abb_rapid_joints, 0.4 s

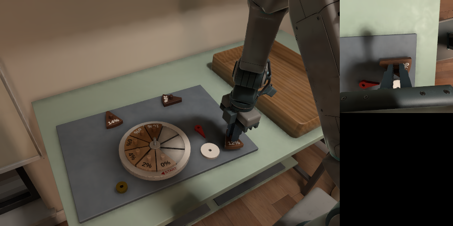R joints -1 35 -27 128 39 25 40, 423 -144 53, 0 0 -100, -99 14 0, 12. Torso joints 581. Base. Camera 110 333 639, 58 -44 -69, -59 -81 3
MoveAbsJ [-1.3,35.4,-26.9,127.9,38.9,24.7,40.5], vmax, fine, tool0;
g_MoveTo 11.6;
Set_torso [581.1];
Set_base [0.0,0.0,0.0];

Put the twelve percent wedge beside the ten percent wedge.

MoveAbsJ [-4.5,33.3,-24.9,125.1,30.5,27.4,26.5], vmax, fine, tool0;
g_MoveTo 0.0;
